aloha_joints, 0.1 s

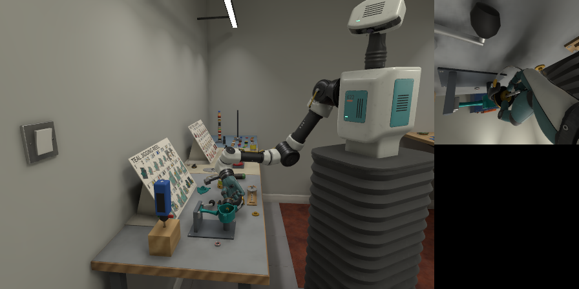R joints 12 26 88 85 -88 141, 477 -187 870, 51 86 1, -46 29 -84, 15, tips 17 26 106, 18 67 108, 6 45 62, -10 42 56, -22 42 51. Torso joints 390. Base. Camera 852 628 1300, -37 -91 -21, -92 38 -2
[0.214, 0.450, 1.532, 1.481, -1.536, 2.460, 0.16, 0.017, 0.026, 0.106, 0.018, 0.067, 0.108, 0.006, 0.045, 0.062, -0.010, 0.042, 0.056, -0.022, 0.042, 0.051, 0.390, 0.000, 0.000, 0.000]

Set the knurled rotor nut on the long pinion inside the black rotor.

[0.206, 0.469, 1.531, 1.501, -1.532, 2.452, 0.15, 0.017, 0.027, 0.106, 0.018, 0.066, 0.108, 0.006, 0.045, 0.062, -0.011, 0.042, 0.057, -0.022, 0.042, 0.050, 0.390, 0.000, 0.000, -0.001]
